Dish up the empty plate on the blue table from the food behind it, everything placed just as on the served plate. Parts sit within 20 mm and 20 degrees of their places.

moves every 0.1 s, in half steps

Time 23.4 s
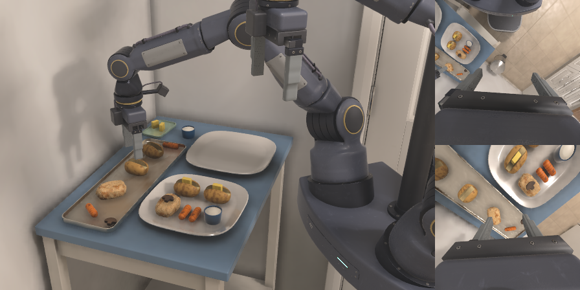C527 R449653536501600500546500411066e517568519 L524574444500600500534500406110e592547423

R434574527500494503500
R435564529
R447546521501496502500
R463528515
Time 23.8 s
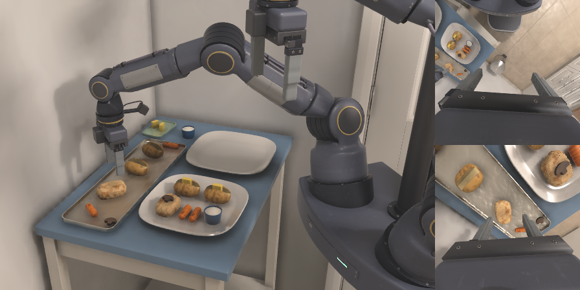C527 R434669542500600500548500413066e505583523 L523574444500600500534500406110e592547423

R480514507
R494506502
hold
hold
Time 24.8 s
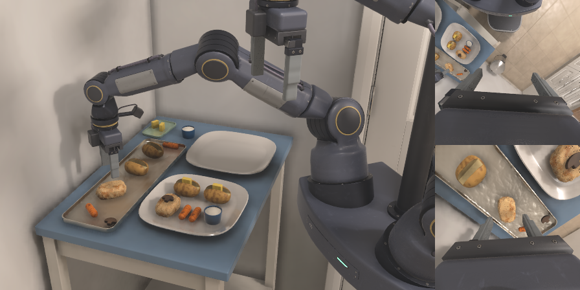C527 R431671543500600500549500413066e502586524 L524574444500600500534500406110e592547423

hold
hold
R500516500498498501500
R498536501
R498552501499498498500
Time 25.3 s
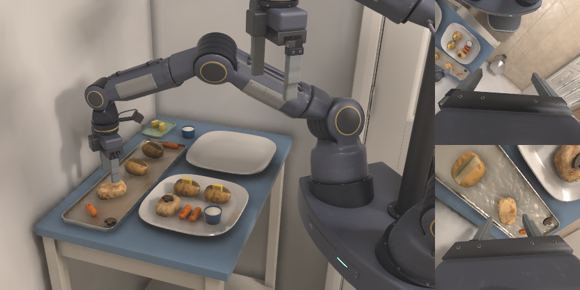C527 R431676543500600500550500413066e502587524 L524574444500600500534500406110e592547423

R500554500500498500497
R502548499
R503536500
R503524500
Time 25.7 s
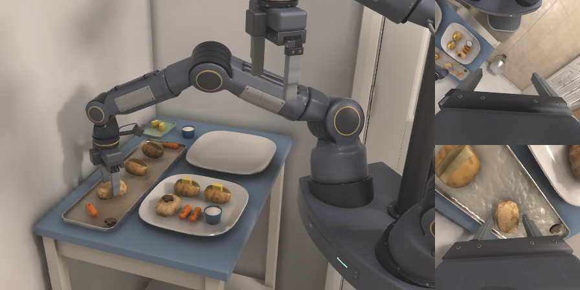C527 R430686543500600500550500414063e499592524 L523574444500600500534500406110e592547423

R503520500e492518494
R502510499500500500497
hold
R502496499500500500497
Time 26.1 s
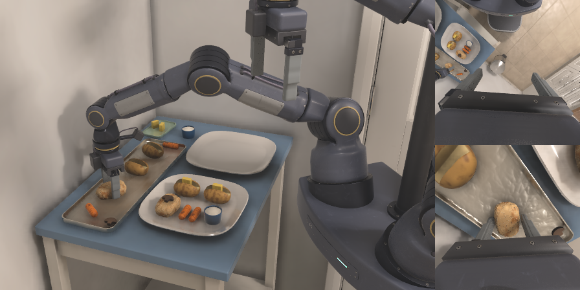C527 R430688543500600500550500414056e498595524 L523574444500600500534500406110e592547423

hold
R503498500500500500497
hold
R503498500500500500497
hold
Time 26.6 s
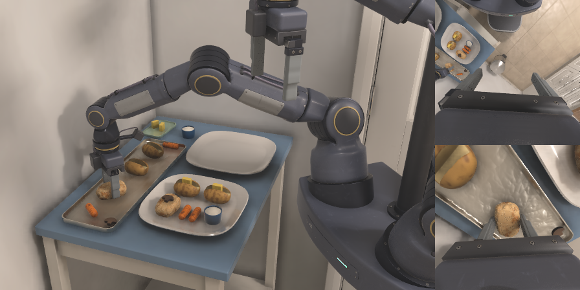C527 R430688543500600500550500414053e498595524 L523574444500600500534500406110e592547423

hold
R503476500
R504452499
R514428504500506500500
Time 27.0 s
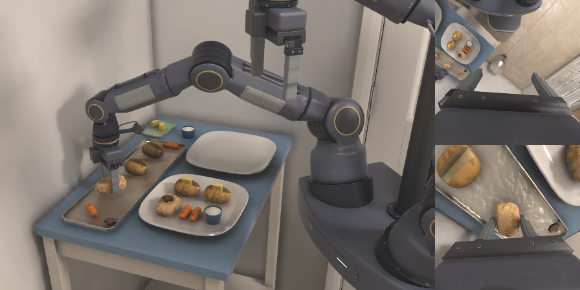C527 R431684543500600500550500414052e499592524 L523574444500600500534500406110e592547423

R529418509500514500500
R556426523500522500500
R581446533500528500500
R597470540500530500500e554430499
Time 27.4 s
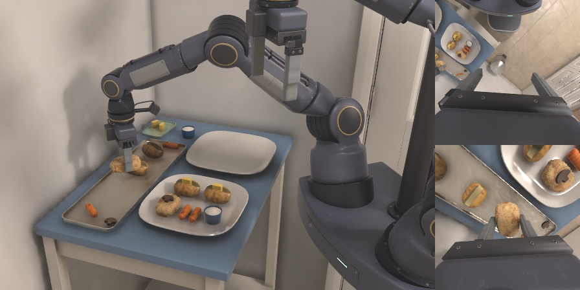C527 R443669549500600499535500406052e508578524 L524574444500600500534500406110e592547423

R602486542500528500500e551440501
R602496542502526499500e548448507
R602498542502526499500e547452512
R603498544500528500500e547456515
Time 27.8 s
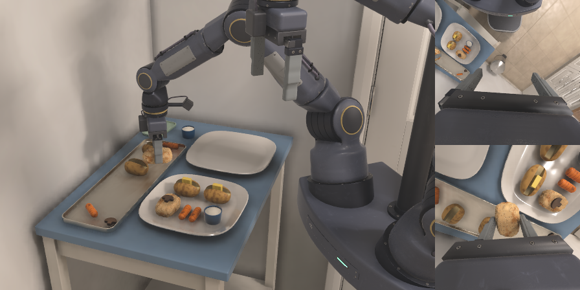C527 R464669558500600500516500401052e519566526 L523574444500600500534500406110e592547423

R604498545500528500500
R604498542500528500500
R602498542502528499500
R603498544502528499500
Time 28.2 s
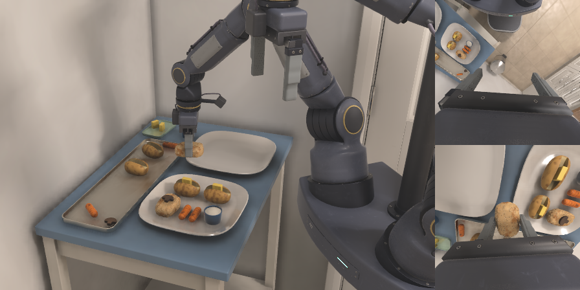C527 R486669567499600500495500400052e529557531 L524574444500600500534500406110e592547423

R602498542500528500500e545474522
R602500542500526500500
R602502542502526499500
R593508539502526499500
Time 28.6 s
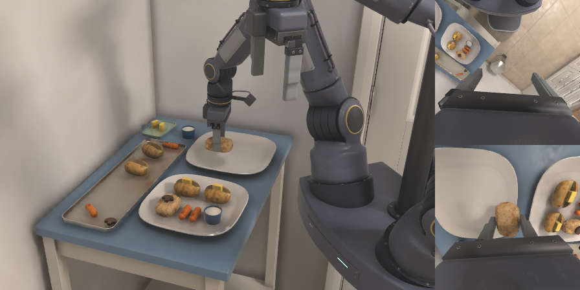C527 R504669575499600500478500402052e539552537 L524574444500600500534500406110e592547423

R581514533500522500500
R558512524500516500500
R537508516502510499500
R518504506502506499500
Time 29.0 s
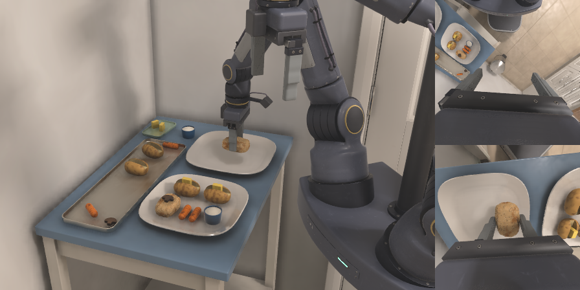C527 R517672581499600501466500406052e543550542 L523574444500600500534500406110e592547423

hold
R503498500
hold
R503502500
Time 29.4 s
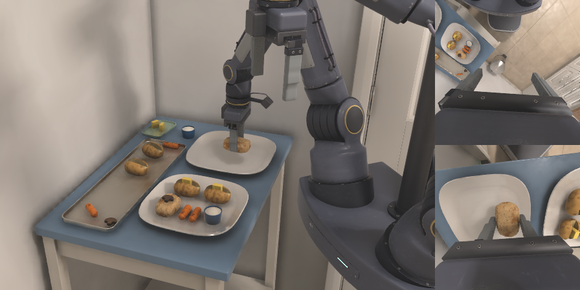C527 R517672581500600501465500406052e543551542 L523574444500600500534500406110e592547423

R503522500499500498500
R503544500
R501554502
R503552500
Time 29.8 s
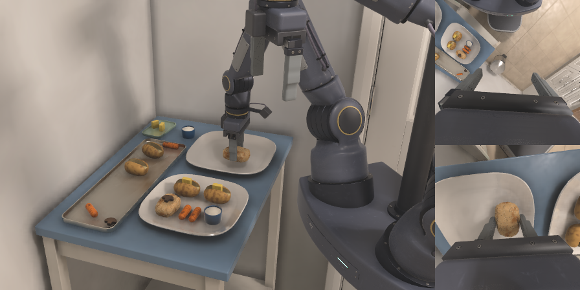C527 R517680581501600500465500406052e536554545 L523574444500600500534500406110e592547423

R503540500
R503528500498500501510
hold
R503502500
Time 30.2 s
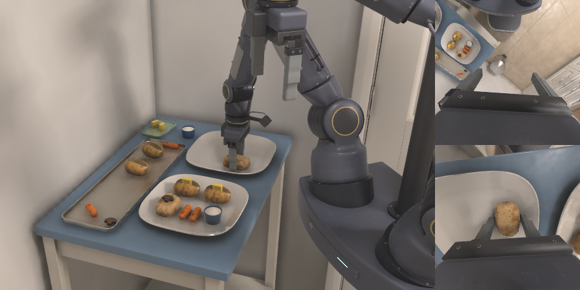C527 R517687581500600499465500406062e531558550 L523574445500600500534500406110e592547423

R502498499
hold
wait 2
R503478500e511488482
R500454500501500502503
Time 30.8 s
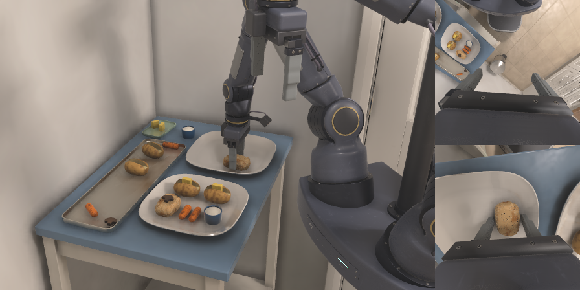C527 R517686581500600499465500406062e532558548 L523574445500600500534500406110e592547423

R489432496501502502500
R474422494
R443432491502504499500
R416450490502506499500
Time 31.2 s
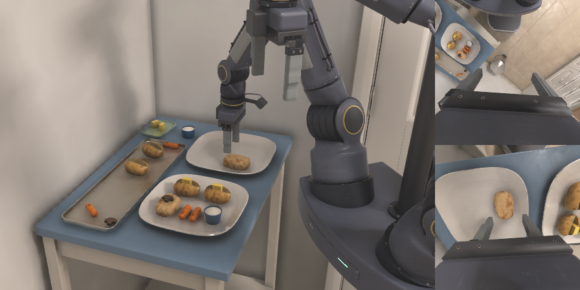C527 R511671580500600500464500407065e540552541 L524574444500600500534500406110e592547423

R397474488500508500500e445524457
R395490487500506500500
R393498486500506500500
R393498486500506500500
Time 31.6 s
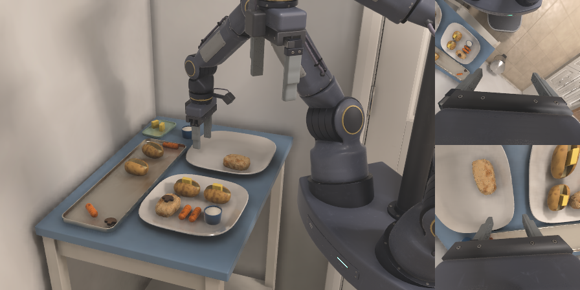C527 R489668578501600500459501409065e528558533 L523574444500600500534500406110e592547423

R393498486500506503500
R393498486500506503500
R396500486500508500500e442556484
R395502487500506500500e439564487
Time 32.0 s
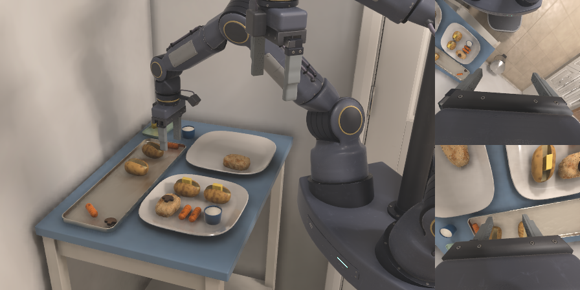C527 R466668575501600500455501411065e515569530 L524574444500600500534500406110e592547423

R400508488500506503500
R410512487500506503500
R431514490
R451512495501502502500
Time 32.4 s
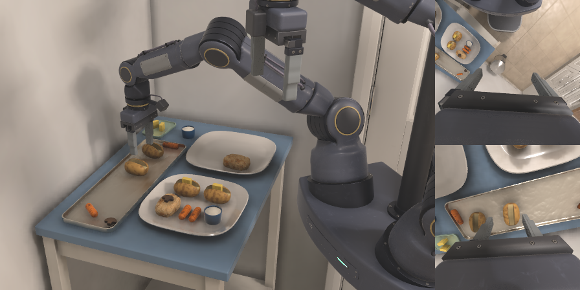C527 R448670572501600500452500413065e505581530 L523574444500600500534500406110e592547423

R477506498
R493504498
hold
hold
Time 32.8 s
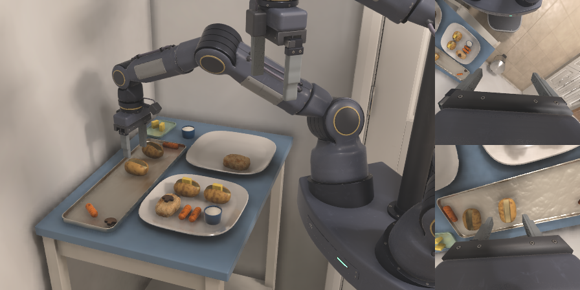C527 R444672572500600501451501413065e503584530 L524574444500600500534500406110e592547423

hold
R500522500498500501500
R500548500498498501497
R501560502
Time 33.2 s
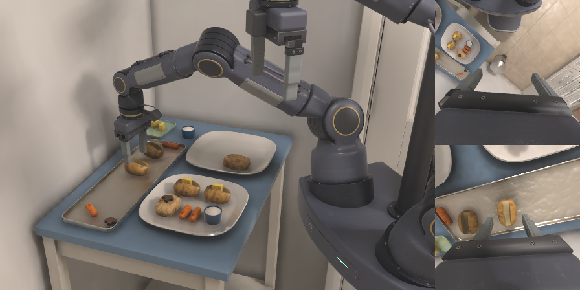C527 R443677572500600500451500413065e502586531 L524574444500600500534500406110e592547423

R503556500
R504544499
R503530497500500500497e489522496
R502512499
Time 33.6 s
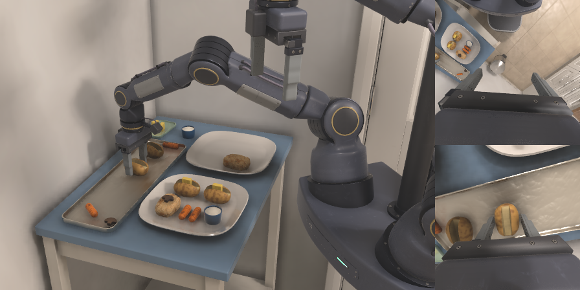C527 R443688572500600500452500412059e499591531 L523574444500600500534500406110e592547423

R503502500500500500497
hold
R503498500501500502497
hold
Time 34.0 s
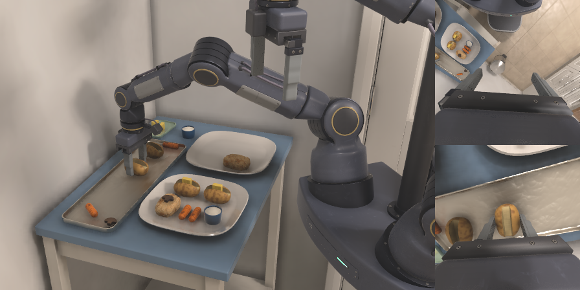C527 R443688572500600500452500412053e499592531 L523574444500600500534500406110e592547423

R502496499500500500497
hold
R502498499
hold
hold
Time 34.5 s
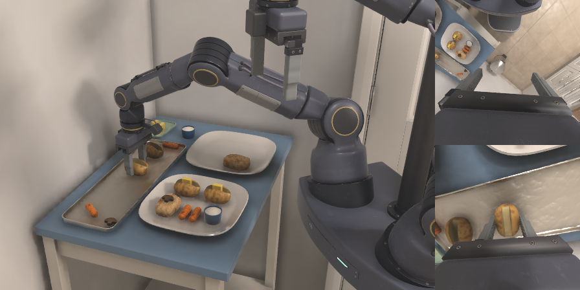C527 R443688572500600500452500412051e499592531 L523574444500600500534500406110e592547423

R502474499
R504450499500504500500
R514428504501516502500
R529424509500530500500
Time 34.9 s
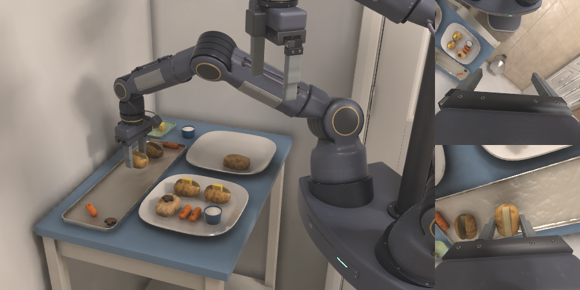C527 R444680573500600500448500415051e501587531 L523574445500600500534500406110e592547423

R551432517500548500500e530452485
R573450524500562500500e531454481
R591470530500568500500
R598486535500566500500
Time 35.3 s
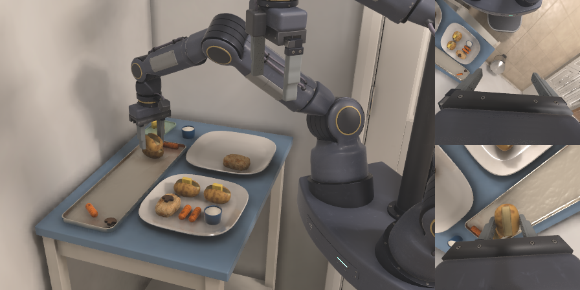C527 R455669577499600500422500437051e508577528 L523574444500600500534500406110e592547423

R605494537500568500500
R605498537502568499500e522476495
R602500537502568499500e516484494
R601502535500568500500e513488500
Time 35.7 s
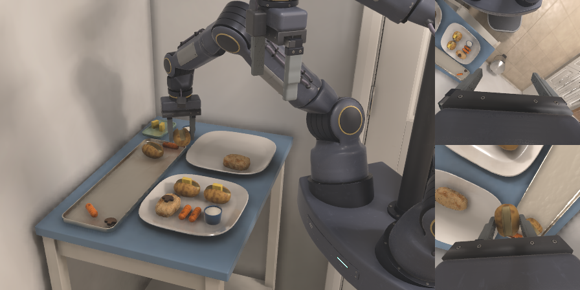C527 R479669585500600501401500488051e514570527 L524574444500600500534500406110e592547423

R598506535500566500500
R590512531502560499500
R566512522502544499500
R540510513500528500500
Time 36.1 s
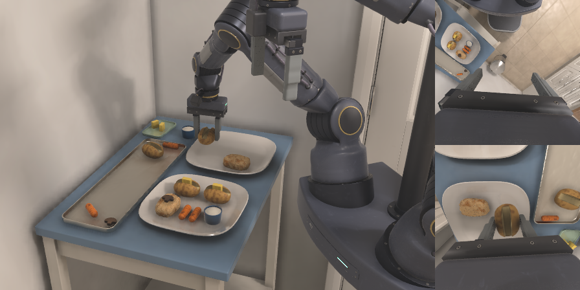C527 R496671592500600501404499530051e515569529 L524574445500600500534500406110e592547423

R521504506500514500500
R508500501
hold
hold
hold
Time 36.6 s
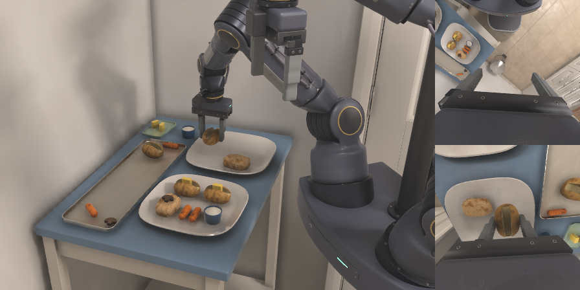C527 R499672593500600501407499536051e515569530 L523574444500600500534500406110e592547423

hold
R502522499499500498500
R502546499
R503558500
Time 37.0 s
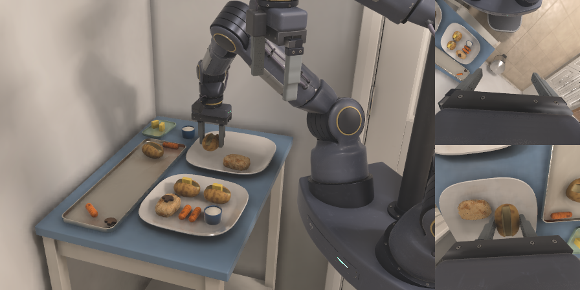C527 R499679592501600500406501535051e513572531 L523574444500600500534500406110e592547423

R503552500498500501500e476528518
R504540499
R503526497500500500512
R502512499
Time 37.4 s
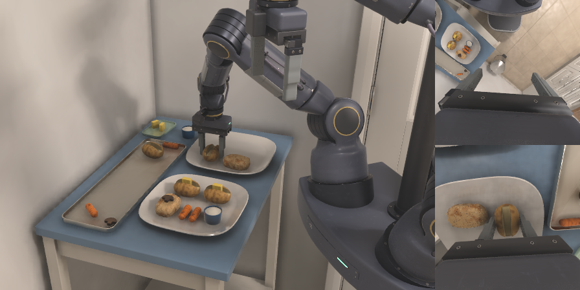C527 R499686592500600499406501535051e509576535 L523574445500600500534500406110e592547423

hold
hold
hold
hold
R502474499
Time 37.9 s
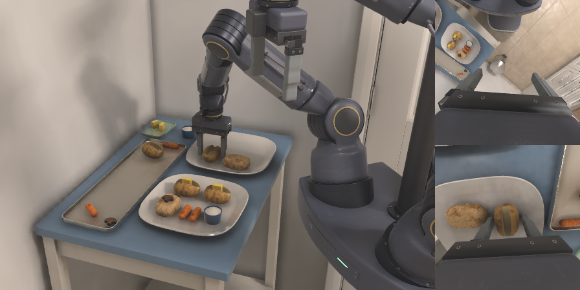C527 R499687593501600500406501535063e508577535 L523574444500600500534500406110e592547423

R500450497500498500492
R488426486500490500500
R474420472500484500485
R450432451501478502500e527476445
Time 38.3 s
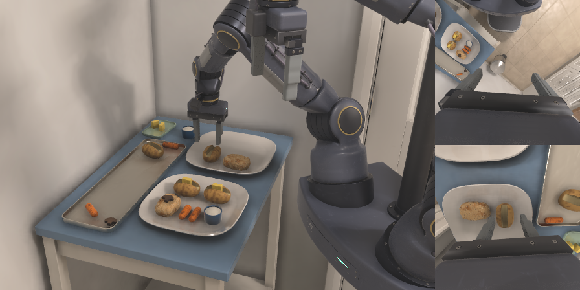C527 R494672589500600500404500528049e514570529 L524574445500600500534500406110e592547423

R432456432500472500483e513492441
R421480423500472500500e501506446
R416492419500472500493e495514451
R416498419498472501500e492520457
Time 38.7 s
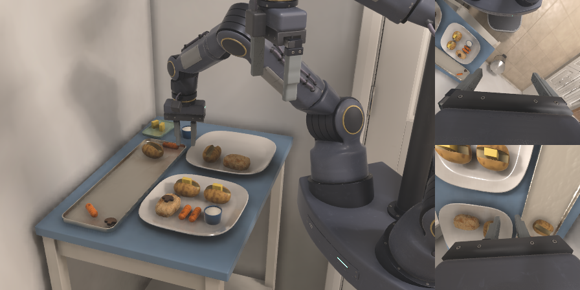C527 R478668573500600500400500508032e516570518 L523574444500600500534500406110e592547423

R417498418498470501500
R420498421498472501500
R417498421500472500500
R417500421500472500500
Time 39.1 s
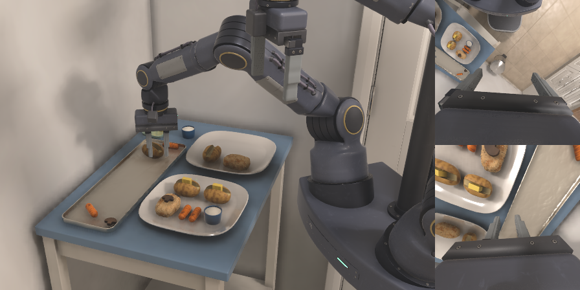C527 R460668556501600500401501487032e513575511 L524574444500600500534500406110e592547423

R417500421500472503500e479536476
R417498421500472503500e476540478
R417498421498472501500e474544485
R417500421498472501500
